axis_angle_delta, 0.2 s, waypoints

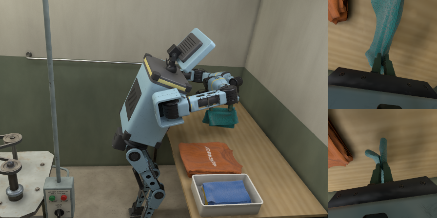R 420 70 1016, 24 1 -97, -1 100 1, 8. L 558 67 1015, 0 0 -100, 2 100 0, 9. Base. Camera -372 -1667 1981, 22 85 -47, 97 -20 11

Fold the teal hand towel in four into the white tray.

right position: -1.1 -0.6 2.1; rotation: -0.43 0.88 0.19 0.4; gripper: 0.4
left position: -1.1 -0.7 2.3; rotation: -0.31 -0.63 -0.71 0.1; gripper: 0.6
base: 0.0 0.0 0.0
